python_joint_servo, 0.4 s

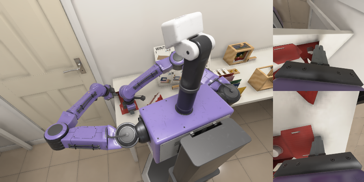R joints 107 -13 71 87 -47 -82 31, 340 164 12, -2 0 -100, -100 7 1, 0. L joints 112 74 59 116 -66 -51 -50, 515 230 52, 36 -46 -81, 90 -7 43, 1. Torso joints 667. Base. Camera -210 245 829, 65 -16 -74, -35 -93 -11
right.servo_j([1.861, -0.235, 1.237, 1.512, -0.819, -1.426, 0.539])
right.gripper.move(0.000)
left.servo_j([1.950, 1.289, 1.033, 2.032, -1.160, -0.894, -0.880])
left.gripper.move(0.001)
torso.move(0.667)
base.move(0.000, 0.000, 0.000)

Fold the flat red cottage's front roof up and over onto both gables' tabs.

right.servo_j([1.849, -0.235, 1.231, 1.487, -0.820, -1.429, 0.509])
left.servo_j([1.945, 1.282, 1.031, 2.026, -1.162, -0.888, -0.883])
left.gripper.move(0.000)
